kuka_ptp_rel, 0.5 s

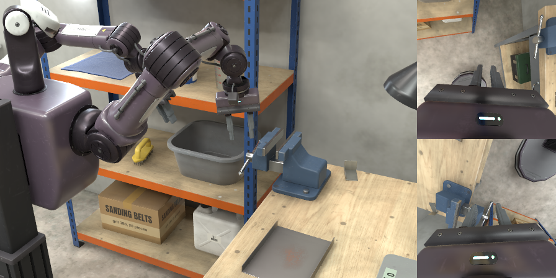R joints 13 139 -5 119 -71 41 93, 359 -427 183, 6 -8 -99, -44 89 -10, 41. L joints 115 1 -88 94 -76 9 173, 432 -152 146, 26 -27 -93, -28 -94 19, 18. Torso joints 664. Camera -818 -977 830, 78 43 -45, 47 -88 -3

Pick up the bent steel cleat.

R: PTP_REL {A1 -9.64, A2 -4.02, A3 -0.64, A4 -14.65, A5 3.33, A6 -6.40, A7 -27.89}
R: GRIP(24.5)
L: PTP_REL {A1 -7.43, A2 -0.42, A3 -1.44, A4 6.24, A5 13.63, A6 -19.64, A7 -8.11}
L: GRIP(0.5)
SET_torso({t1 0.9})
